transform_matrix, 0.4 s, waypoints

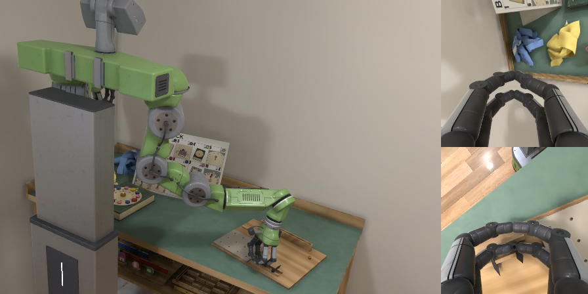R 269 -501 836, -21 15 -97, 57 82 0, 0, tips 18 -7 129, 18 3 129, -18 11 130, -18 -12 130. L 530 424 1190, 52 1 -85, -84 17 -51, 0, tips 19 4 146, 18 -5 145, -18 -5 146, -18 4 146. Base. Camera -1028 -926 1816, 84 40 -37, 46 -88 9
right matrix: -0.795 0.569 -0.211 0.269 0.549 0.822 0.151 -0.501 0.260 0.004 -0.966 0.836; gripper: 0.000; thumb: 0.018 -0.007 0.129; index: 0.018 0.003 0.129; middle: -0.018 0.011 0.130; ring: -0.018 -0.012 0.130
left matrix: -0.139 -0.842 0.522 0.530 -0.986 0.167 0.007 0.424 -0.093 -0.514 -0.853 1.190; gripper: 0.000; thumb: 0.019 0.004 0.146; index: 0.018 -0.005 0.145; middle: -0.018 -0.005 0.146; ring: -0.018 0.004 0.146
base: 0.000 0.000 0.000

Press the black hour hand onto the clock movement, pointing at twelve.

right matrix: -0.812 0.541 -0.219 0.341 0.522 0.841 0.140 -0.377 0.260 -0.001 -0.966 0.861; thumb: 0.018 0.003 0.123; index: 0.018 -0.012 0.118; middle: -0.018 -0.006 0.119; ring: -0.018 0.004 0.119
left matrix: -0.139 -0.842 0.522 0.530 -0.986 0.167 0.006 0.425 -0.092 -0.514 -0.853 1.190; thumb: 0.019 -0.026 0.126; index: 0.018 0.034 0.116; middle: -0.018 0.034 0.116; ring: -0.018 -0.035 0.116
